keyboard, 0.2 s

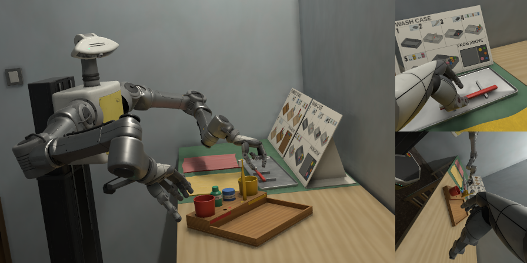R -93 450 1266, 48 87 7, 13 -15 98, 104, tips 9 -10 133, 25 112 135, 6 113 135, -11 113 131. L 190 581 2036, 16 90 -41, -99 13 -11, 13, tips 15 -30 134, 16 -72 135, 7 -47 80, -11 -43 71. Base. Camera 1416, -2 20 98, 100 10 0

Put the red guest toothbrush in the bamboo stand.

L> f14 s1 x6 thumb 0 -5 -1 index 1 4 -1 middle 0 0 -1
